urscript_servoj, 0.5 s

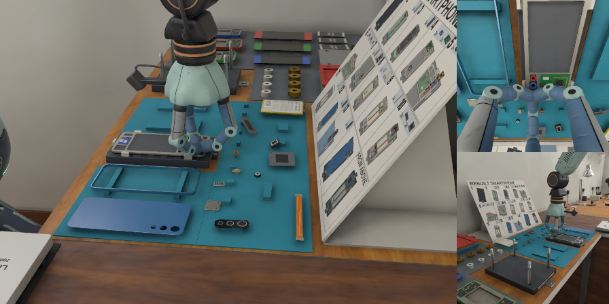R joints 9 23 111 3 35 -72, 429 -69 18, 1 0 -100, 49 87 1, 0, tips 0 -5 130, 6 4 130, -6 4 130. Torso joints 155. Base. Camera 559 -768 399, -11 87 -47, 99 12 0
servoj([0.1525, 0.3939, 1.9358, 0.0574, 0.6100, -1.2510])
rq_move(255)
set_thumb([0.000, -0.005, 0.130])
set_index([0.006, 0.004, 0.130])
set_middle([-0.006, 0.004, 0.130])
set_torso([0.155])
set_base([0.000, 0.000, 0.0000])

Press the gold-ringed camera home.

servoj([0.1534, 0.3574, 1.9316, 0.0541, 0.6547, -1.2476])
set_thumb([0.000, -0.007, 0.130])
set_index([0.003, 0.002, 0.129])
set_middle([-0.004, 0.002, 0.129])
